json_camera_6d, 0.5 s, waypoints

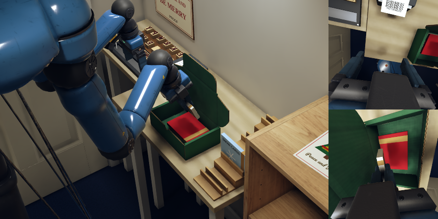R 73 -19 1804, 39 56 73, -75 65 -9, 11. L -98 -163 1922, 16 71 68, 54 52 -67, 94. Base. Camera 1284, -7 -76 -65
{"right": {"position": [0.073, -0.019, 1.804], "rotation": [0.531, 0.516, -0.672, -0.752, 0.652, -0.095], "gripper": 0.011}, "left": {"position": [-0.098, -0.163, 1.922], "rotation": [0.827, -0.476, 0.300, 0.538, 0.516, -0.666], "gripper": 0.094}, "base": [0.000, 0.000, 0.000]}

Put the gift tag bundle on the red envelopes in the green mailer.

{"right": {"position": [0.085, 0.015, 1.841], "rotation": [0.532, 0.520, -0.668, -0.754, 0.649, -0.095], "gripper": 0.047}, "left": {"position": [-0.098, -0.164, 1.923], "rotation": [0.827, -0.476, 0.300, 0.538, 0.516, -0.667], "gripper": 0.094}, "base": [0.000, 0.000, 0.000]}
